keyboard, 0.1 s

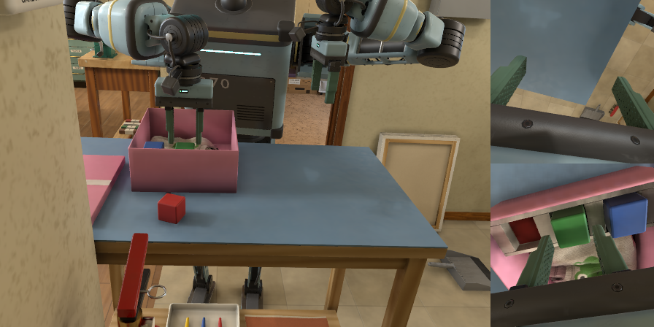R -109 324 793, -1 100 1, -100 0 -6, 46. L 198 252 947, 1 100 0, -14 0 99, 101. Base. Camera 434, 2 43 90, 100 -5 0

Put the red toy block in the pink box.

R> a1 r6 s2 e1 z3
